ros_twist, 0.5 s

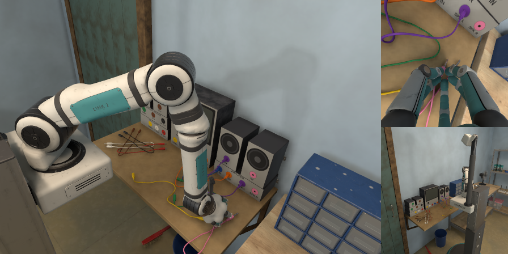R 480 -319 46, 64 -2 -77, -27 -94 -19, 15, tips 0 -16 147, 15 -5 146, 9 13 147, -9 12 146, -14 -5 146. Base. Camera -96 -623 853, 63 55 -55, 69 -72 7

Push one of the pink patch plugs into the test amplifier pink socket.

twist: {linear: {x: 0.030, y: 0.001, z: -0.028}, angular: {x: -0.01, y: -0.10, z: 0.00}}
gripper: {position: 0.016}
thumb: {thumb_x: 0.000, thumb_y: 0.000, thumb_z: 0.000}
index: {index_x: 0.000, index_y: 0.000, index_z: 0.000}
middle: {middle_x: 0.000, middle_y: 0.000, middle_z: 0.000}
ring: {ring_x: 0.000, ring_y: 0.000, ring_z: 0.000}
little: {little_x: 0.000, little_y: 0.000, little_z: 0.000}
cmd_vel: {linear: {x: 0.000, y: 0.000}, angular: {z: 0.000}}
